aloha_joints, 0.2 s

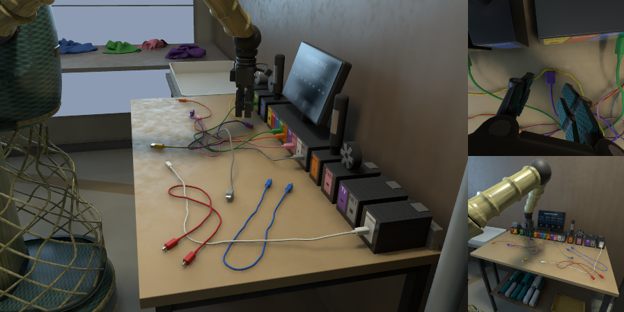R joints 120 19 37 95 -57 -51 66, 786 -96 67, 0 0 -100, -28 -96 0, 54. Torso joints 659. Base. Camera 564 -1402 523, 13 89 -43, 99 -14 2
[2.101, 0.337, 0.648, 1.659, -0.991, -0.892, 1.147, 0.49, 0.659, 0.000, 0.000, 0.000]

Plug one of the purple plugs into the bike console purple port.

[2.099, 0.334, 0.645, 1.658, -0.993, -0.889, 1.148, 0.49, 0.659, 0.000, 0.000, 0.000]
